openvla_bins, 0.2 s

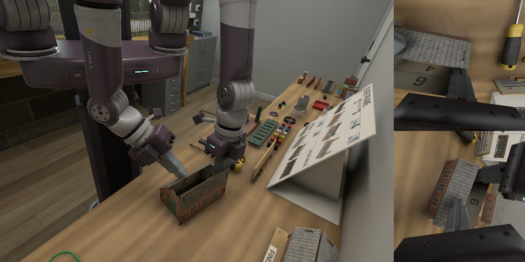R -41 99 525, 63 68 36, 77 -50 -39, 0. L 63 113 566, -8 85 51, 75 -28 60, 1. Base. Camera 463, 9 -84 -54

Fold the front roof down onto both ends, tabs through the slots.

128 129 128 128 128 128 0 129 127 128 127 126 129 0 128 128 128
